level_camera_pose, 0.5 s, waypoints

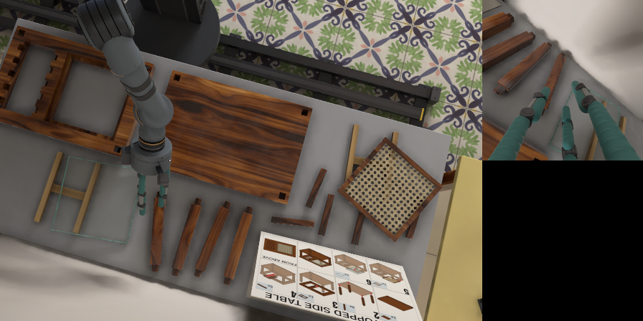R -251 1228 74, -16 73 -67, -33 -68 -66, 51. Base. Camera 1350, 0 99 15, 100 0 0
R437807268484573433467432434051 B500500500

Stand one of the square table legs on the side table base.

R439819256497570428497428430051
